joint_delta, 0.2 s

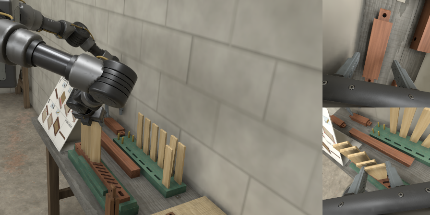R joints 79 36 -124 131 -7 -44 -96, 404 -65 256, 37 60 -71, 86 -52 1, 41. L joints 74 35 -125 52 -39 22 -137, 582 417 87, 3 -17 -98, -97 -23 1, 72. Torso joints 918. Base. Camera 214 -1238 790, 34 87 -35, 94 -33 10

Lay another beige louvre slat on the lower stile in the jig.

R487499498489512503484489 B500500500
